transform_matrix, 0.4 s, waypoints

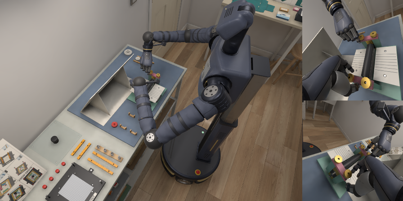R 459 -140 147, 0 0 -100, -18 98 0, 18, tips 15 24 124, 15 71 125, 6 43 74, -10 40 66, -22 39 60. L 473 35 146, 0 0 -100, -43 90 0, 18, tips 15 -24 124, 15 -72 125, 7 -43 74, -10 -40 66, -21 -39 59. Base. Camera 234 812 1194, 12 -56 -82, -97 -25 4
right matrix: -0.984 -0.180 -0.001 0.459 -0.180 0.984 -0.002 -0.140 0.001 -0.002 -1.000 0.147; gripper: 0.018; thumb: 0.015 0.024 0.124; index: 0.015 0.071 0.125; middle: 0.006 0.043 0.074; ring: -0.010 0.040 0.066; little: -0.022 0.039 0.060
left matrix: -0.903 -0.430 0.003 0.473 -0.430 0.903 -0.001 0.035 -0.002 -0.002 -1.000 0.146; gripper: 0.018; thumb: 0.015 -0.024 0.124; index: 0.015 -0.072 0.125; middle: 0.007 -0.043 0.074; ring: -0.010 -0.040 0.066; little: -0.021 -0.039 0.059
base: 0.000 0.000 0.000

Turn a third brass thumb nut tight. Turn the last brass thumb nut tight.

right matrix: -0.986 -0.165 -0.004 0.435 -0.165 0.986 -0.001 -0.134 0.004 0.000 -1.000 0.147; gripper: 0.017; index: 0.015 0.070 0.125; little: -0.022 0.039 0.059
left matrix: -0.904 -0.428 0.003 0.500 -0.428 0.904 0.007 0.034 -0.006 0.005 -1.000 0.146; gripper: 0.017; thumb: 0.016 -0.026 0.124; index: 0.016 -0.068 0.125; middle: 0.007 -0.043 0.073; little: -0.021 -0.040 0.059
base: 0.000 0.000 -0.001
